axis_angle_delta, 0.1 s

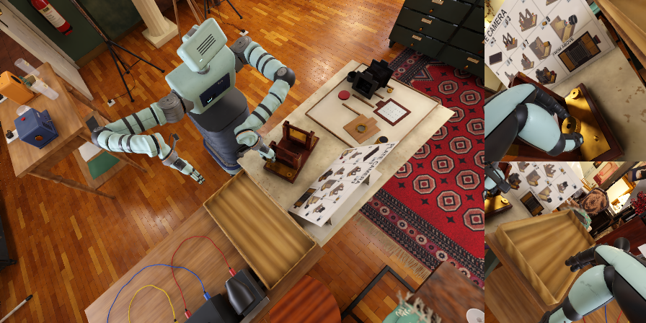R 458 -342 254, 0 0 -100, 99 17 0, 81, tips 13 -10 103, 18 89 104, 3 90 105. L 575 -45 102, -1 0 -100, -90 -44 0, 11, tips 13 -23 104, 13 -55 105, 6 -38 53. Base. Camera 936 -271 1037, -43 12 -89, 63 75 -20

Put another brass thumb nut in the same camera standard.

right position: 0.0 0.0 0.0
left position: 0.0 0.1 -3.3; rotation: -0.86 -0.48 -0.19 0.2; gripper: 0.0; thumb: 0.2 -1.3 -0.4; index: 0.2 1.2 -0.4; middle: 0.0 0.0 0.1
base: 0.0 0.0 0.0
